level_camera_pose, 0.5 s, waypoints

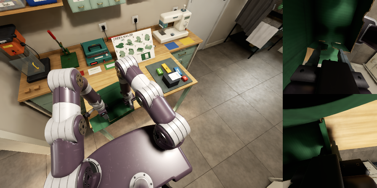R -88 844 433, 7 100 5, 84 -9 53, 15. L -275 795 325, 0 100 0, 52 0 -85, 57. Base. Camera 870, 0 84 54, 100 0 0
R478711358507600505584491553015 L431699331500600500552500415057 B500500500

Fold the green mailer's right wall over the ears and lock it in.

R478710358503600500583497556030 L431700331500600499552499415057
